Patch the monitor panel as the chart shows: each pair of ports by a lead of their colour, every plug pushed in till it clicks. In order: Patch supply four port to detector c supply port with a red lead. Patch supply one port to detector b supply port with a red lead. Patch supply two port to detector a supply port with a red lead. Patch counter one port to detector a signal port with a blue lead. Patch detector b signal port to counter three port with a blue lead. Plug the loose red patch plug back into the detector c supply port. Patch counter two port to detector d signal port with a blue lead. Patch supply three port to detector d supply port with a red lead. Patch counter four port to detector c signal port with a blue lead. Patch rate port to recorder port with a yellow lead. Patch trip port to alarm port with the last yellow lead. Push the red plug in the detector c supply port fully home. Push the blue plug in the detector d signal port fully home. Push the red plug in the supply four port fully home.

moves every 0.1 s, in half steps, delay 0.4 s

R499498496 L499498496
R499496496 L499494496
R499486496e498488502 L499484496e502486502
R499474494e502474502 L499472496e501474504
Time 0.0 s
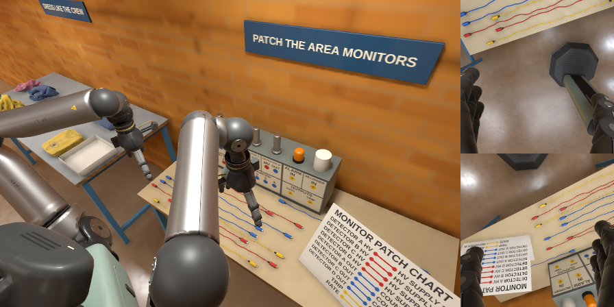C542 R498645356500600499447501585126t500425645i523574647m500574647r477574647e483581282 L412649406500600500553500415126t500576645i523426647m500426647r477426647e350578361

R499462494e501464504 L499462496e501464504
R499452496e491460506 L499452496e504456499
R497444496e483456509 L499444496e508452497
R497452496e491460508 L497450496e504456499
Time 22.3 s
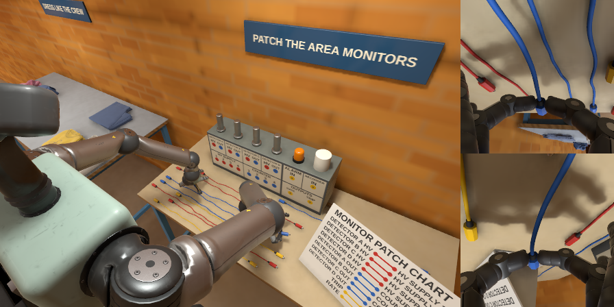C542 R534755394558581497518490598008t500482630i523585642m500508630r477581644e512647345 L425756476476582553412505453008t500517630i523413641m500492632r477420644e390645432

R478478386498512500500e524456496 L476472395502484500500e556472494
R486502407498520500500i500498501e509488494 L481498416502478500500e568484484
R492530432498526500500 L489526439502472500500e568504472
R500542464496524501500t500519486i500497501m500474480r500499501 L497540470500474500500e548518471
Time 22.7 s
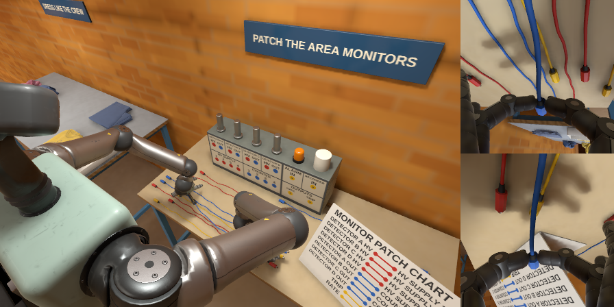C542 R529748370557582495523490597008t500482630i523581644m500508630r477578645e525643333 L420749453475582552415507448008t500517630i523413642m500492633r477422645e384643434

R505538491498518500500t500516489i500497501m500479485r500497501 L503536493500482500500
R500524502500510500500t500513492i500496502m500484490r500495502 L500524502500490500500t500481487i500499499m500527477r500502501
R496508501t500511493i500497501m500487492r500497501 Lt500484490m500524482
Ri500499500r500501500 Lt500488493i500499499m500519487r500503501
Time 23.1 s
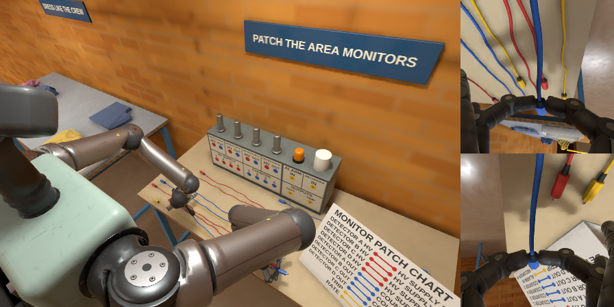C542 R527750352556582486537491592008t500482630i523580645m500508630r477578645e528640331 L417751437468582548425509435008t500517630i523413642m500492633r477422645e396640431

Rm500486491 Li500497498m500518488r500501501
hold
Li500495497r500499500
L500500500
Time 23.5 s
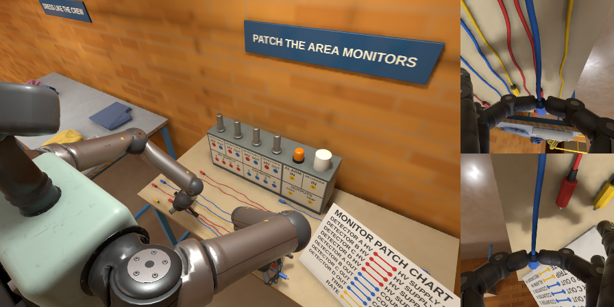C542 R527755352555582482543491590008t500482630i523575646m500508631r477574646e526644332 L417755437465581546429509430008t500517630i523416643m500492633r477423645e400643428

Ri500502500r500501499 L500502500
hold
hold
L500498498
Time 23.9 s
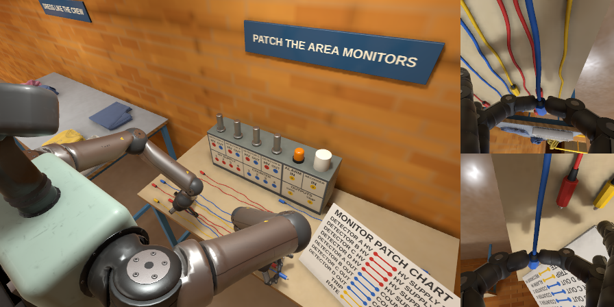C542 R527755352555582482543491590008t500482629i523576646m500508632r477576646e526644332 L417755437465581546429509430008t500517630i523415643m500492633r477424646e400643428

hold
R500506498 L496506501
R504522497 L491522506
R506536497 L487536508
R504546497 L488544510
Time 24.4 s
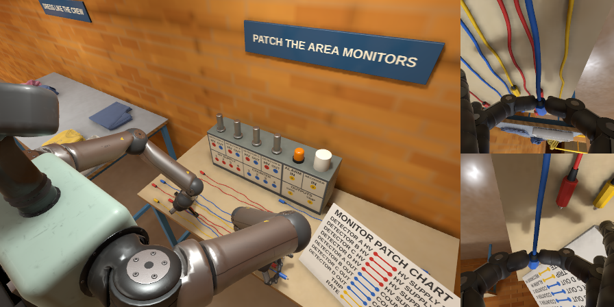C542 R527755352555582482543491590008t500482629i523578645m500508632r477577645e526644332 L417755437465581546429509430008t500517630i523413641m500492633r477423646e400643428

R504542497 L491542508
R501532496500500500500t500511493i500500499m500484489 L494532503i500498499m500519486r500499499
R498518498t500513492m500481486 L496518501t500487493m500519487
R498516498t500515491m500478483 L498512500t500486491m500521485
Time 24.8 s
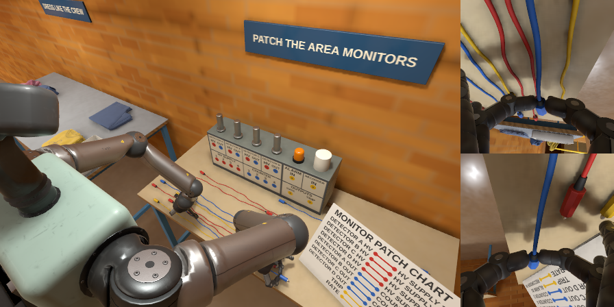C542 R528761351555582482543491590008t500482629i523578646m500508632r477577645e525646331 L416761439465581546429509430008t500517630i523413641m500492633r477423646e399646427

Rt500516490m500476481 Lt500484490m500523482
Rt500518488m500474478 Lt500482489m500526480
Rt500520487i500496502m500472476 L500506500t500481487m500528477
Rt500513493i500498501m500481487 Li500503502m500527478r500498499
